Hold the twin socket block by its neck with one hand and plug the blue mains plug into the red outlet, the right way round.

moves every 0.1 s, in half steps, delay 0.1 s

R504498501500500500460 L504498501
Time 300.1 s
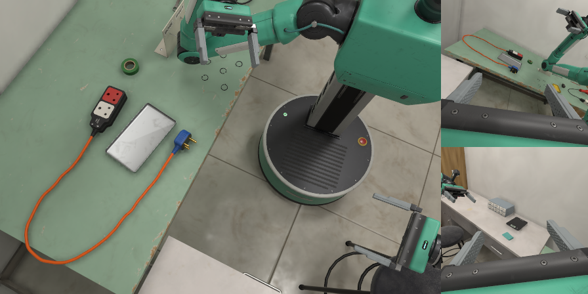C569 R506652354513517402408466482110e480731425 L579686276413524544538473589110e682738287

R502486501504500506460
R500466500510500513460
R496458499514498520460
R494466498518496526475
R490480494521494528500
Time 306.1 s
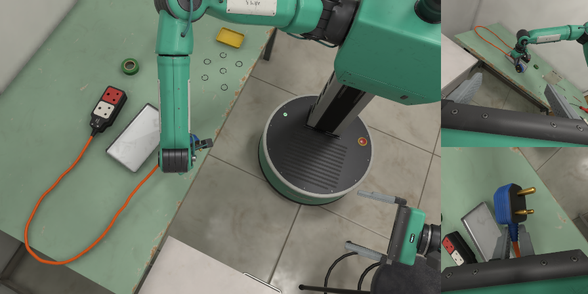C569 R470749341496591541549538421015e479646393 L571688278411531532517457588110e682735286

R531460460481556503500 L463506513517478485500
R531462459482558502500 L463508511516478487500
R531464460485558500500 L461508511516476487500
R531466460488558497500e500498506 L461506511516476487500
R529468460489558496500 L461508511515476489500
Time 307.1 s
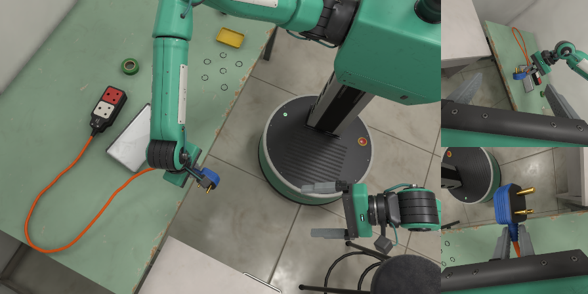C569 R485732318529595508451522416015e480641398 L548693283411546505468433567110e667730284

R528472462500558485500 L462510509514476492500
R528474462500558483500 L462508509513476494500
R530476462501556481500 L461510511513474494500
R529476464502556479500 L462510509515474495500
R527476463504556478500 L460510508514476497500
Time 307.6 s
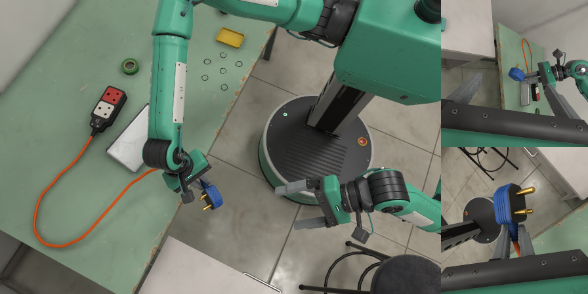C569 R492726308543590490419534451015e480640398 L537696285415552491450428548110e655728287

R527476463506554474500 L461510506512476496500
R527476463506552472500 L461512506512476496500
R524478466509552471500 L463512507511476498500
R523478468510550469500 L464512505511476500500
R523480468511548468500 L464512503511476500500
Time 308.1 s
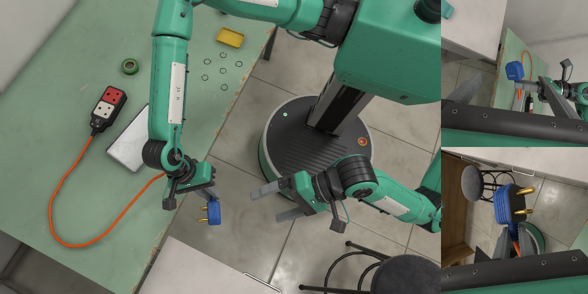C569 R499720297557577471420560501015e480640397 L525701286421556478439424525110e641727292

R522480470511548468500 L463514502511476500500e464486514
R522480472513546466500 L463514502511478500500e473472502
R520482476514542465500 L466514499508478501500e477468498
R516486481514538465500 L468516498508480501500e480468496
R512488485513534466500 L472516495506484500500e484470496
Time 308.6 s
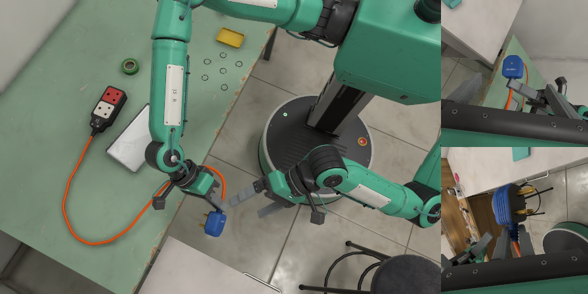C569 R504716289565562456450578537015e479642397 L514705286426559467436423505110e633721294

R510490491511528472500 L478512496506488502500e489474496
R508492497507520481500 L486510497504490501500e492484499
R506494500504510491500 L495504496e494490500
R504494501501504496500 L500500500
R502496501
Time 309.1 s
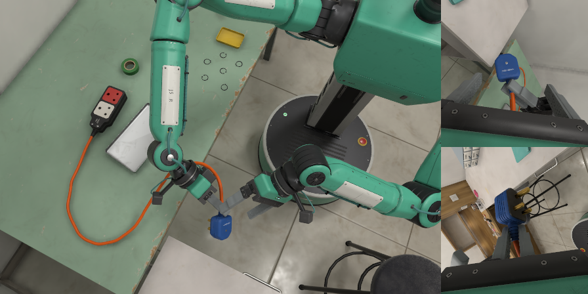C569 R505714288567554450469582548015e478644399 L510708284429560463437423498110e631717293

hold
hold
hold
R504496501 L506496502
R506494502 L507494503
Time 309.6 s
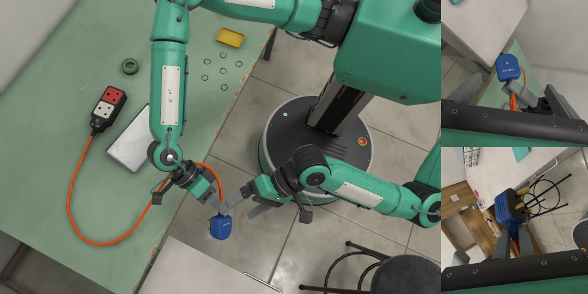C569 R505714288567554450469582548015e478644399 L510708284429560463437423498110e632717293

hold
R503496503
hold
hold
L501496503501498498464e496488499
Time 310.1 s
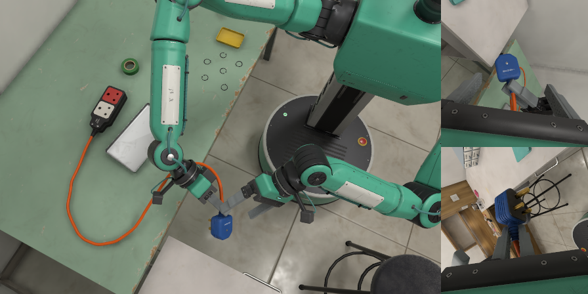C569 R505714288567554450469582548015e478644399 L510708284429560463437423498110e632717293

L504496501503492497500e496476494
L504494501504486495500e490464494
L503496503505480493500e483452495
L497498507506472490500e470434501
L496504509508464486500e460426510
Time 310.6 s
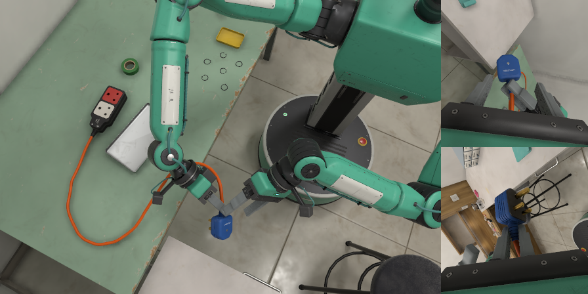C569 R505714288567554450469582548015e478644399 L510708285439565456434427484074e628706291

L494506510508464486500e456432519
L493508508509470488500e459442523
L495510502506480491500e469462520
L496512499504488495500e477476515
L490522487503494497500e487484510
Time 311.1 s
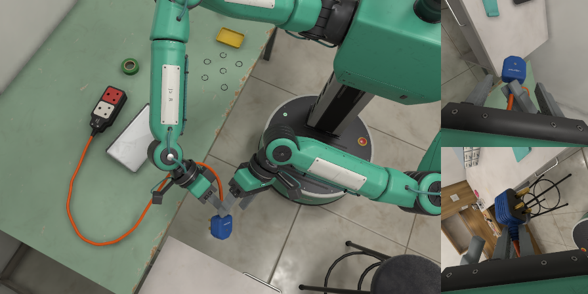C569 R505714288567554450469582548015e478644399 L508710286456573447433434465074e620693295

L483530478e487492510
L480536473e484508513
L480538473e486514514
L483530478499500502500e487504512
L489520485497500501460e488488508
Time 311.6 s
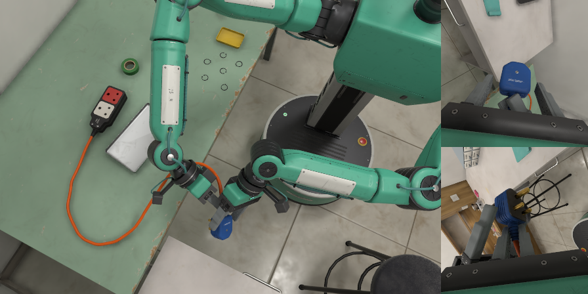C569 R505714288567554450469582548015e478644399 L502720279458574447433436463074e617693298

L497508492500500500460e496488505
L503500499500500500460
L504498501500500500460
L504500501500500500490
L504498501500500500490
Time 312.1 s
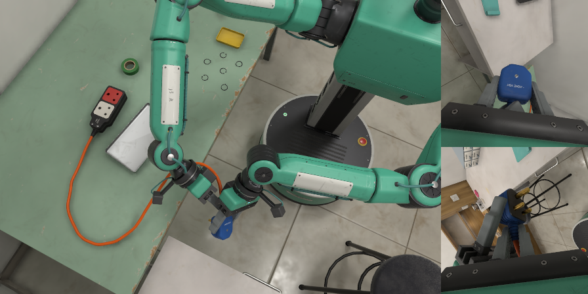C569 R505714288567554450469582548015e478644399 L501722278458574447433435463051e616691298

L504498501500500500490
hold
hold
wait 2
R504496501500500500512
hold
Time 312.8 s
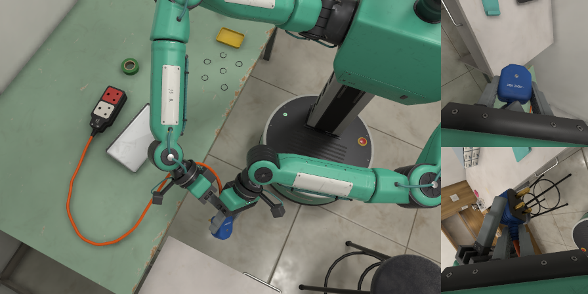C569 R505714288567554450469582548015e478644399 L501722278458574447433436463050e616691298

L502496501499500502500
hold
R494492509 L503496503
R477478521
R464466531
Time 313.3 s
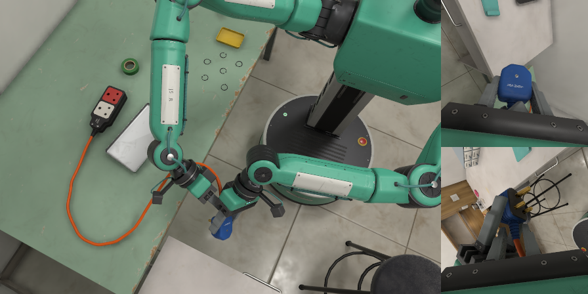C569 R505714288567554450469582548027e478644399 L501722277459573446433435463050e616691298

R458462535
R455458538 L503496503500502500500
R446452543 L504496501499504502500
R432460553502500507500 L501492503493514502500
R416480566503498514500 L499486504485530500500
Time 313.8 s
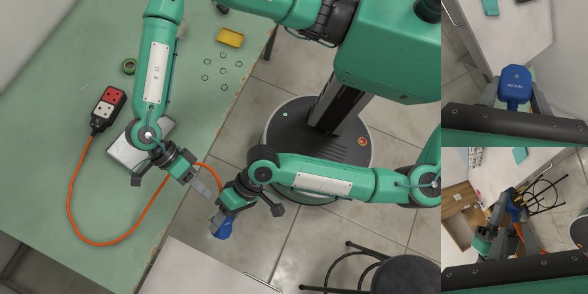C569 R490703299567555450469582548027e477642413 L501722278457573446433435465050e617691297

R408506576506494522500 L500482506480538501500
R402528580509492527500 L500482506482534502500
R400542579511492532500 L499484508485530500500
R400550581513490533500 L498486510487528501500
R403554578513488533500 L501488509489526502500
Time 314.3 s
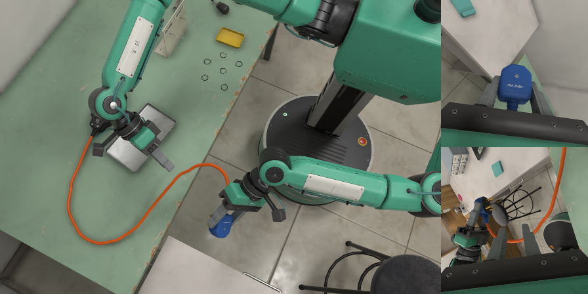C569 R464709318555572457449570550027e477643421 L500718279442564450427432498050e624690292

R403558578512488535500 L503490510489524502500
R404560576514486536500 L503490510489524500500
R403560578517486534500 L502490511489522500500
R405562577517486533540 L501490513489522500500
R405562579515486534540 L501492513489522500500
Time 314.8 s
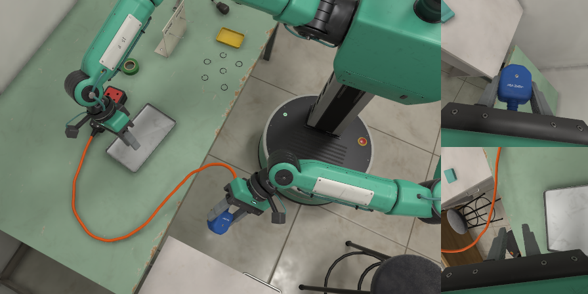C569 R437725338534589471426545550027e475646422 L499717281432559456429433521050e629690288

R405562577515486532540 L501490513491522501500
R403562578517484533500 L502490516491522501500
R406560575520484531500 L502492516489524500500
R410556572518486531500 L502492518487524501500e507490494
R421548566516488526500 L501492520487524501500
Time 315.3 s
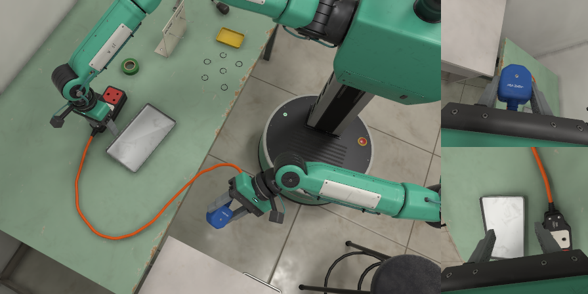C569 R411743358511599488411515543068e473653418 L499715285424554465435436542050e633688286

R438536555514490520500 L503492519489522500500
R460522536508492514500 L503492514494516500500
R485508516503496508500
hold
hold
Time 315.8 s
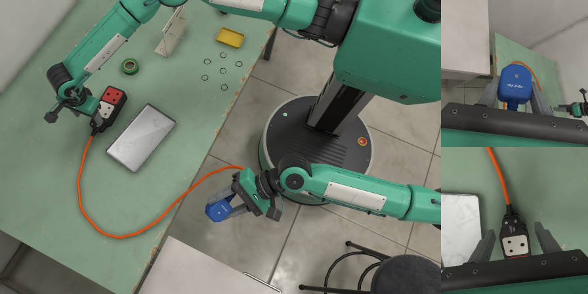C569 R399751368499600496408500538068e472656416 L498714288419552471442439554050e634687285

R504496501
R506510500
R509538499
R511558500501502498500
R511560500 L504498501
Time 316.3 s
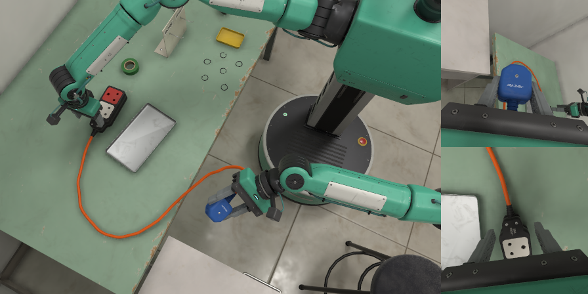C569 R399756367498600496408500539068e471660414 L498714288419552471442439554050e634687285

R509550499500500500500
R506536500
R504520500
R504506500
hold
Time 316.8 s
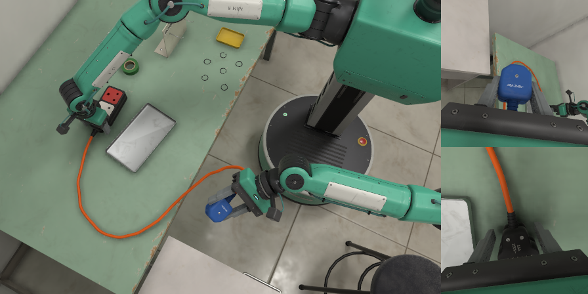C569 R400767367499600497408500539068e470665411 L498714288419552471442439554050e634687285

hold
R504496501500500500460
R503496503500500500460
R504496501499500502460
R504496501499500502460
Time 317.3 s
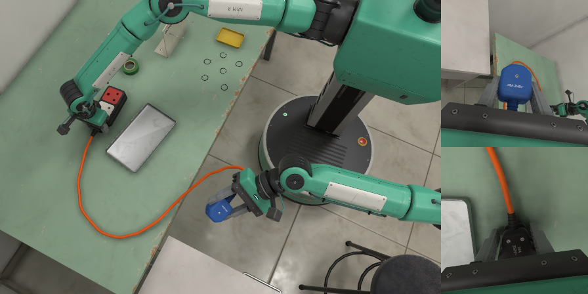C569 R400768367499600497408500539043e470665411 L498714288419552471442439554050e634687285

R504496501500500500490
R504496501500500500490
R504496501500500500490
hold
hold
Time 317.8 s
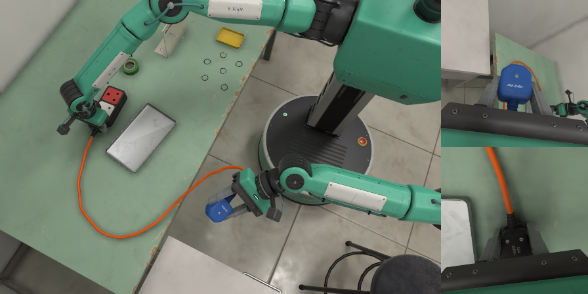C569 R400768367499600497408501539043e470665411 L498714288419552471442439554050e634687285

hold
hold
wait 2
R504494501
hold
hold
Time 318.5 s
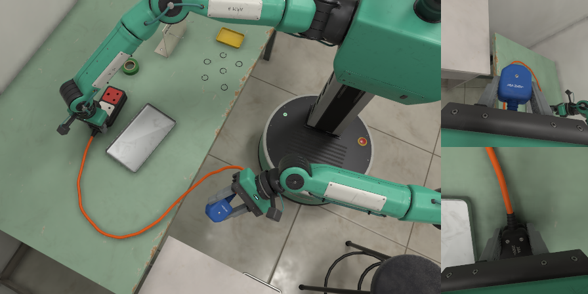C569 R400768367499600497408501539043e470665411 L498714288419552471442439554050e634687285

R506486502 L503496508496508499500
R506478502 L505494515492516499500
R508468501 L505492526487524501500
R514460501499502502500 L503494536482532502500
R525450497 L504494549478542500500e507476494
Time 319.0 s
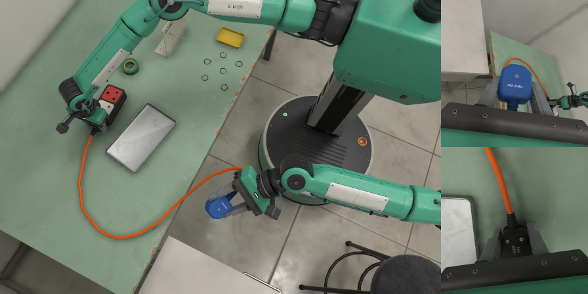C569 R401764367499600496408500539044e471661414 L498713291416550478450444566050e636686284

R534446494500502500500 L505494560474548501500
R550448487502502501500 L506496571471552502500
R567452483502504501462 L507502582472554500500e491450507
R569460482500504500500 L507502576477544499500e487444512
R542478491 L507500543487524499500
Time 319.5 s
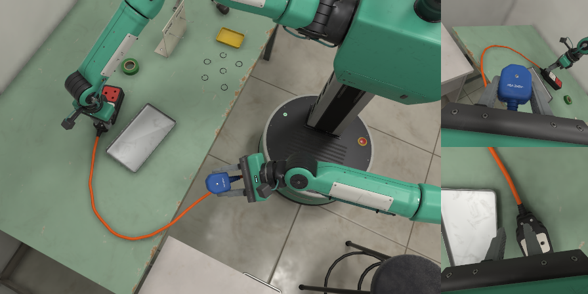C569 R412752363498600497409499540020e474649418 L498713307412547503483462591050e637678283

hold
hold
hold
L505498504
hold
